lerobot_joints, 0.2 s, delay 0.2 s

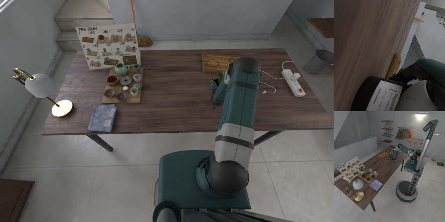R joints 17 68 100 -55 -72, 676 -213 42, 48 -74 -46, 84 54 0, 96, tips 16 -12 123, 21 105 124, 4 106 125. Torso joints 663. Base. Head 0 60. Camera 7 173 848, 50 0 -87, 0 -100 0
{"j1.pos": 16.6, "j2.pos": 67.6, "j3.pos": 99.6, "j4.pos": -55.3, "j5.pos": -72.5, "grip.pos": 100, "thumb_x.pos": 15.7, "thumb_y.pos": -12.1, "thumb_z.pos": 122.7, "index_x.pos": 21.2, "index_y.pos": 105.1, "index_z.pos": 124.4, "middle_x.pos": 3.8, "middle_y.pos": 106.4, "middle_z.pos": 125.4, "t1.pos": 662.6, "forward.pos": 0.0, "left.pos": 0.0, "turn_left.pos": 0.0, "pan.pos": 0.1, "tilt.pos": 60.0}

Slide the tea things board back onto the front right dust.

{"j1.pos": 15.5, "j2.pos": 65.0, "j3.pos": 104.1, "j4.pos": -57.3, "j5.pos": -72.5, "grip.pos": 100, "thumb_x.pos": 15.7, "thumb_y.pos": -13.0, "thumb_z.pos": 122.5, "index_x.pos": 21.1, "index_y.pos": 105.9, "index_z.pos": 124.2, "middle_x.pos": 3.9, "middle_y.pos": 106.7, "middle_z.pos": 125.3, "t1.pos": 662.7, "forward.pos": 0.0, "left.pos": 0.0, "turn_left.pos": 0.0, "pan.pos": 0.1, "tilt.pos": 60.0}
